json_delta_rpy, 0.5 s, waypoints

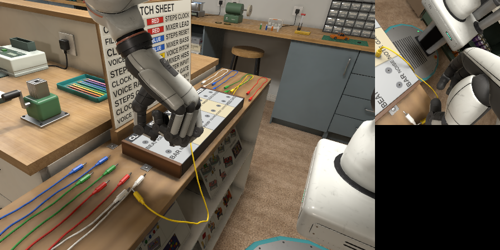R 480 220 112, 9 18 -98, -94 -31 -14, 10, tips 24 44 154, 25 89 157, 9 61 105, -14 57 94, -31 56 84. Base. Camera 234 579 421, 40 -76 -51, -87 -50 6

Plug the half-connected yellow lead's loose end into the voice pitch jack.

{"arm": {"position": {"x": -10.5, "y": 81.9, "z": -19.1}, "rotation": {"roll": -23.1, "pitch": -4.7, "yaw": 22.8}, "thumb": {"thumb_x": 0.1, "thumb_y": -0.4, "thumb_z": 0.3}, "index": {"index_x": -0.5, "index_y": 0.0, "index_z": -0.1}, "middle": {"middle_x": -0.1, "middle_y": 0.0, "middle_z": 0.2}, "ring": {"ring_x": -0.1, "ring_y": 0.0, "ring_z": 0.0}, "little": {"little_x": 0.3, "little_y": 0.0, "little_z": 0.2}}}
